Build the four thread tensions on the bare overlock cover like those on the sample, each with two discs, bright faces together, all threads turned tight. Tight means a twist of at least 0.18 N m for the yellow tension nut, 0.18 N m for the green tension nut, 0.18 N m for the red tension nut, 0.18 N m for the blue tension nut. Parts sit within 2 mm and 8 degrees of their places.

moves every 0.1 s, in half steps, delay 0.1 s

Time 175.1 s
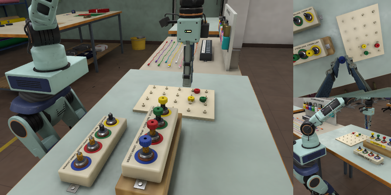C526 R531559402501600500528500596024e443477406

R418476437e426472485
R418486439500498500500e429476488
R418492437e431480490
R415498436e433486490
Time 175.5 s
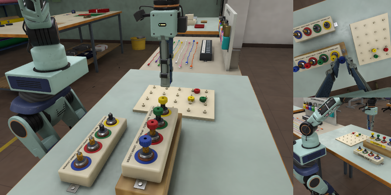C526 R513554389501600500528500596024e426470403

R416502438500500502500e437490491
R418508437e442494492
R417512435e444496492
R418518437500498500500e446500491
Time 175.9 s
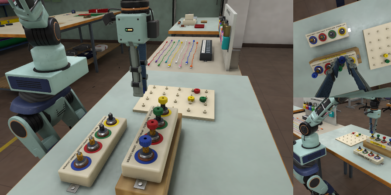C526 R494554374501600500527500596024e411467401

R420522439e448504491
R420528439e451508488
R420534439498500502500e453512488
R423540443
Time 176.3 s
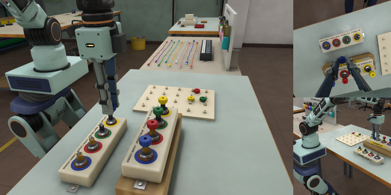C526 R476559361501600500526499596024e399468399

R430548448
R444552457500498500500
R463552472
R481540485
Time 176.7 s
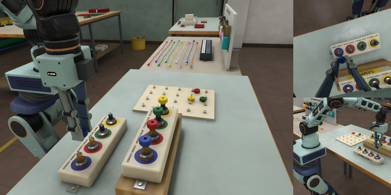C526 R462568350500600500526500597024e391472396

R495528495
R500516500
hold
hold
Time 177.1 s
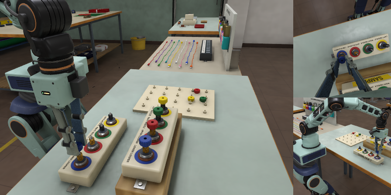C526 R459576347500600500525500597024e390475394

R500498500
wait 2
R500502500
R500504500e495506495
R500506500
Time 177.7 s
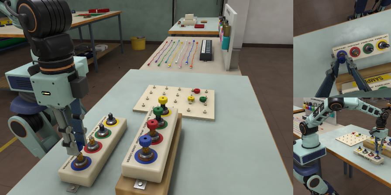C526 R459576347500600500525500597024e390475394

R500506500
R500506500
R500504500
R500504500
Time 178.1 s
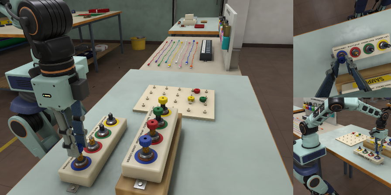C526 R459577347500600500525500597024e390476393

R500504500
R498504500
R498506500
R500500500
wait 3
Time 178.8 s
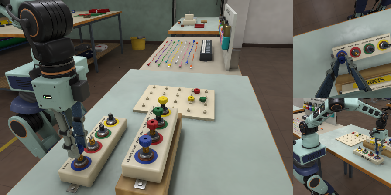C526 R459578347500600500525500597024e390476393

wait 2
R498500500500502500500
R498502500500512500500
R498502500500528500500
R500504500500560500500
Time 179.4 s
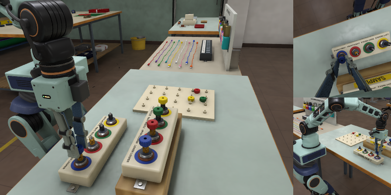C526 R459578347501600500532500595024e390476393

R500504500500592502500e523480514
R500504500500606502500
R500504500500608500500
R500504500500608500500e527480517
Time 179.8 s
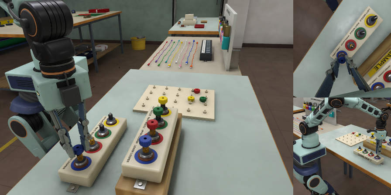C526 R459578347500600500584500554024e395472396

R500504500500608500500
R500504500500606500500
R500504502500606500500e527486515
R500504502500606500500
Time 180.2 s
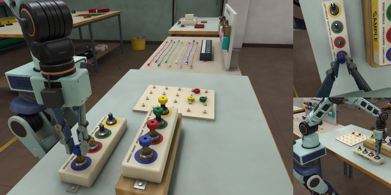C526 R458578347500600500597500475024e401467400

R502504502502606500500
R502504502502608500500e529490513
R502504502500608500500
R502504502500606500500
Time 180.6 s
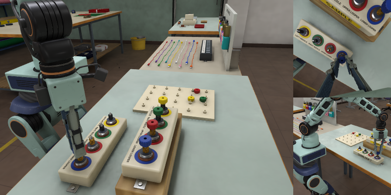C526 R458578347500600500548500412024e407464404

R502504502500606500500e526494512
R502504500500606500500
R502504500502608500500
R502504502500608500500
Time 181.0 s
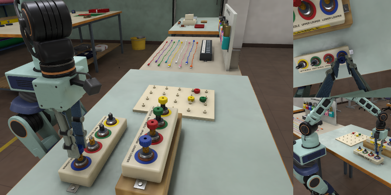C526 R458578347500600500469500405024e413462407

R502504502500598500510e549494524
R504504499500560500500
R504500499500508500500e526500512
R500498498500452500500
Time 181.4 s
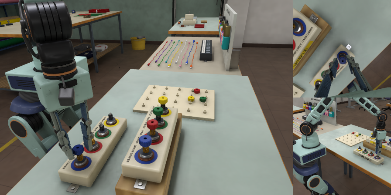C526 R459578347500600500423500436034e421461411

R502500500500410500500
R500502500500394500500
R498500500500394500500
R498500500498392500500e473502486
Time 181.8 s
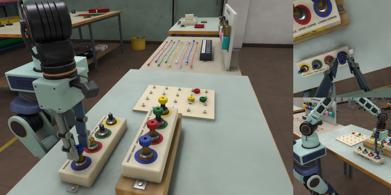C526 R459578347500600500479500402034e420461410

R500500500500392500500
R500500500500392500500
R500500500500392500500e471506485
R500500500500394500500
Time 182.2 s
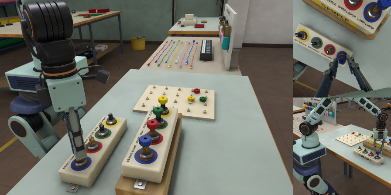C526 R459578347500600500558500419034e415462407

R500500498500394500500
R500500500500392500500e471512483
R500500500500392500500
R500500498500392500500
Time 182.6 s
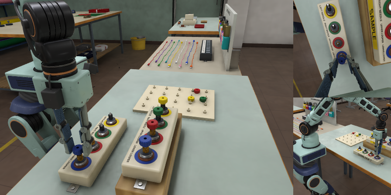C526 R459578347500600500599500487034e408464404

R500500500500392500500e470514481
R500500500502394500500
R500500500502392500500
R500500500500392500500e470518481
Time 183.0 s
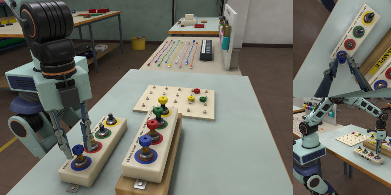C526 R459578347500600500583500556034e402467400

R500500500500392500500
R498502500500392500500
R500502500500392500500e471524483
R500500500500394500500
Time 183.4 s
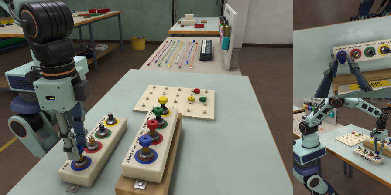C526 R459578347500600500504500600034e396471396

R500500500500394500500
R500500500500390500500e472528481
R500500500500390500500
R500500500500392500500
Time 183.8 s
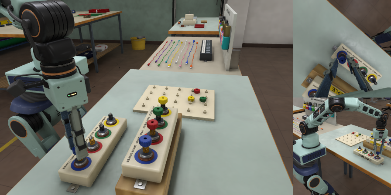C526 R459578347500600500429500571034e390477392

R500500500500392500500e477530484
R500502500500392500500
R498502498500398500488
R500500500500434500500e486520490
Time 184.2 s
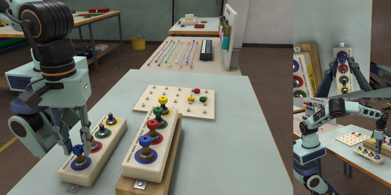C526 R459578347500600500400500496034e385483388

R500500502500480500500
R500500500500540500500
R500500500500586500500
R502500500500606500500e517472515
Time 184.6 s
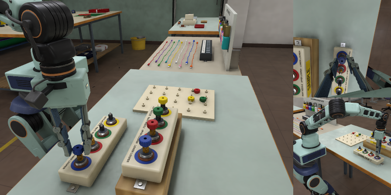C526 R459578347500600500400500490033e384484388

R500500500500610500500
R502500500500608500500
R502500500500608500497e521472517
R502500500500610500497
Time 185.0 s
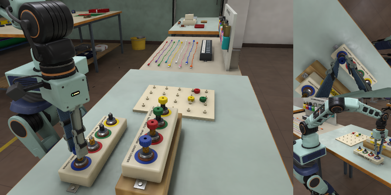C526 R459578347500600500425500566025e389478391

R502500500500610500497
R502500500500608500500e526476518
R504500499500610500500
R504500499500610500500
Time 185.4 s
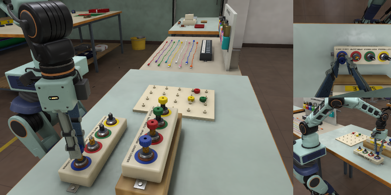C526 R458578347500600500509500600025e394472395

R504500499500610500500e527480517
R504500499500610500500
R504500499500610500500
R504500499500608500500e527486517
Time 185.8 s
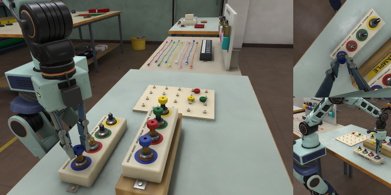C526 R458578347500600500574500567025e401467399

R502500500500610500500
R502500502500610500500
R502500502500610500500e527488515
R502500502500608500500
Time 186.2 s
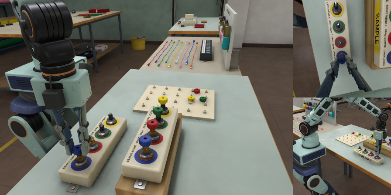C526 R458578347500600500598500479025e407464403

R502500502500608500500
R502500502500610500500e527492515
R502500502500610500500
R504500501500610500500
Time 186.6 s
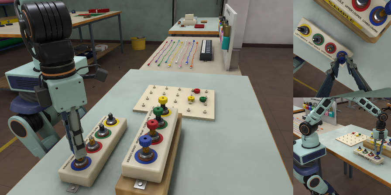C526 R458578347500600500560500420025e413462407

R504500501500610500500e527496514
R504500501500610500500
R504500501500610500500
R504500501500610500500e524498512
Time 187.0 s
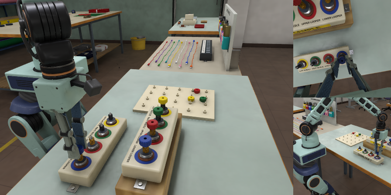C526 R458578347500600500480500402025e419461410

R502500502500602500500e531500515
R502500502500564500500
hold
hold
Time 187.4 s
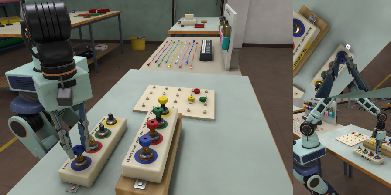C526 R458578347500600500421500438025e425461413

hold
R502500502500494500509e507500503
R502500502500484500500e511502504
R502500502500448500500
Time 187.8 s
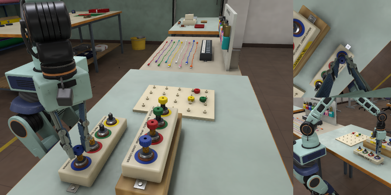C526 R458578347500600500422500438025e426461413

R502500502500410500500
R502500500502392500500
R502500500502388500500
R498502500500390500500
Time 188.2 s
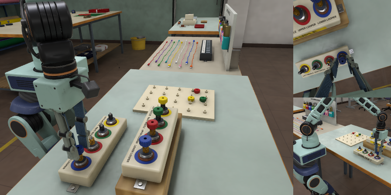C526 R459578347500600500479500402034e424461412

R498502500500392500500
R500500500500394500500
R500500500500392500500e469504483
R498500500500392500500
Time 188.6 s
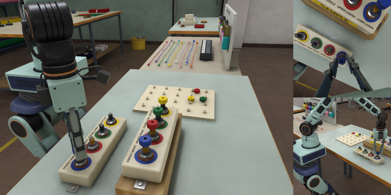C526 R459578347500600500558500418034e419461410

R498500500500392500500
R500500500500392500500
R500500500502392500500e470510481
R500500498502392500500
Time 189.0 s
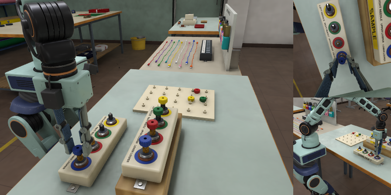C526 R459578347500600500599500488034e413462407

R500500498500394500500
R500500500500392500500e469512483
R500500500500392500500
R500500500500390500500
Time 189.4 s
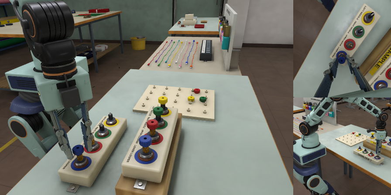C526 R459578347500600500577500564034e406465403

R500500500500390500500
R500500500500394500500e468518479
R500502500500392500500
R500502500500392500500
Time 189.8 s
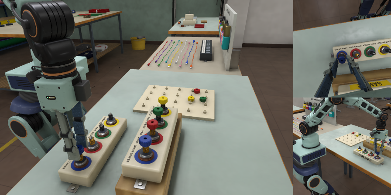C526 R459578347500600500504500600034e400468399

R500500500500392500500
R500500500500394500500e468526481
R498500500500392500500
R500500500500394500500
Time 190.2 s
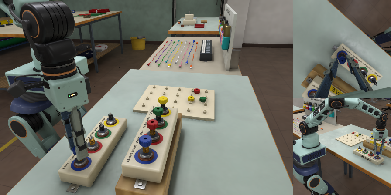C526 R459578347500600500429500571034e394473395

R500500500500392500500
R500500500500392500500e474530480
R500500500500400500488
R500500500500436500500
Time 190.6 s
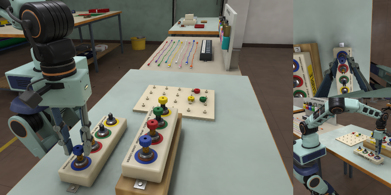C526 R459578347500600500400500496034e388479391

R500500500500480500500
R500500500500538500500
R500500500500586500500e516480511
R500500500500606500500
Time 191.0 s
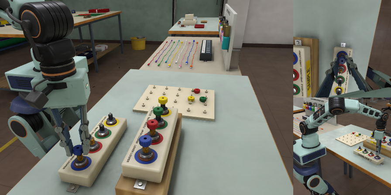C526 R459578347500600500400500499025e387480390

R502500500500612500500
R502500500500612500500
R502500500500608500500e526478518
R502500500500608500500
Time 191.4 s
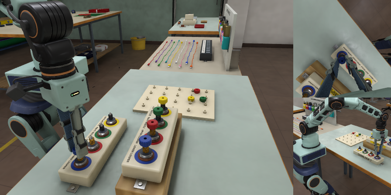C526 R459578347500600500426500567025e393474394

R502500500500608500500
R502500500500608500500
R502500500500610500500e527482515
R504500499500610500500
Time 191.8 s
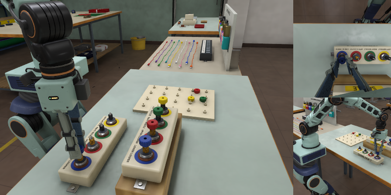C526 R458578347500600500510500600025e399469398

R504500499500608500500
R504500499500610500500
R502500500500610500500e527488514
R502500500500608500500
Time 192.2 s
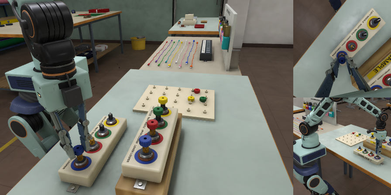C526 R459578347500600500580500560025e405465402

R502500502500612500500
R502500502500610500500
R502500502500608500500e525492514
R502500502500610500500
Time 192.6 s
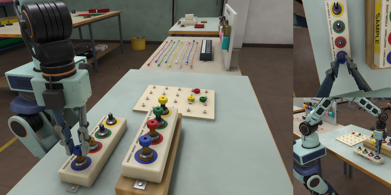C526 R458578347500600500598500480025e412463406

R502500502500610500500
R502500502500608500500
R502500502500610500500e525498514
R504500501500610500500
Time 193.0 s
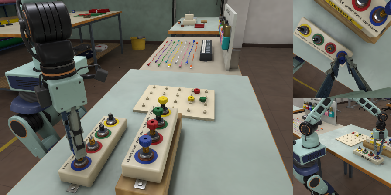C526 R458578347500600500551500414025e418461409

R502500502500610500500
R502500502500610500500
R502500502500610500500e524498510
R502500502500608500500
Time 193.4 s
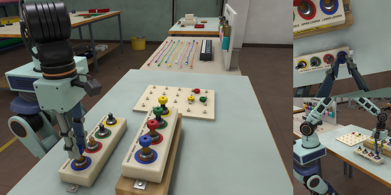C526 R459578347500600500470500405025e423461412

R502500502500600500500
R502500502500564500500
hold
hold
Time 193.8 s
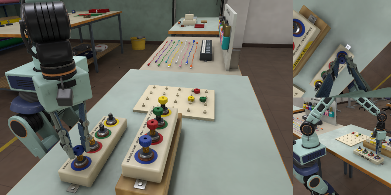C526 R458578347500600500421500438025e428461414

hold
R502502502500496500510
R502502502500484500509
R500502502500448502500
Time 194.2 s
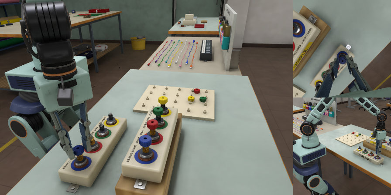C526 R459578347500600500423500436033e428461414

R498500500500410500500e473502486
R498500500502394500500
R498500498500392500500
R500500500500392500500
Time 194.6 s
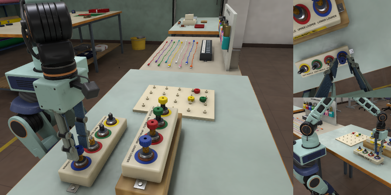C526 R459579347500600500469500405034e424461412

R500500500500392500500e471502483
R500500500500394500500
R498500500500392500500
R500500500500392500500
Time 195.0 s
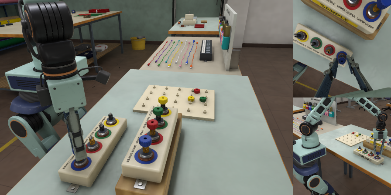C526 R459579347500600499549500413034e418461409

R500500500502392500500e470508481
R500500500502394500500
R500500498500392500500
R500500500500392500500
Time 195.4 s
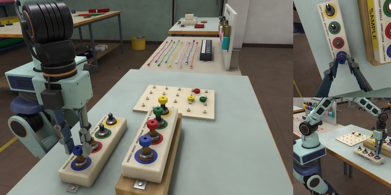C526 R459579347500600500597500477034e412463406

R500502500500392500500e466512482
R500500500500392500500
R500500500500394500500
R500500500500392500500
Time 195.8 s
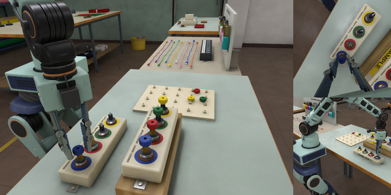C526 R459579347500600500577500564034e406465402

R498500500500390500500e466518482
R500500500500392500500
R500500500500392500500
R500500500500392500500
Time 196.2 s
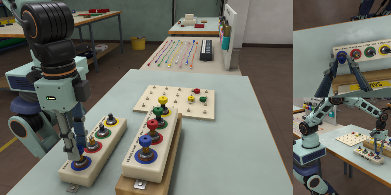C526 R459579347500600500504500600034e399468399

R500500500500394500500e470524479
R500502500500392500500
R500500498500392500500
R500500500500392500500
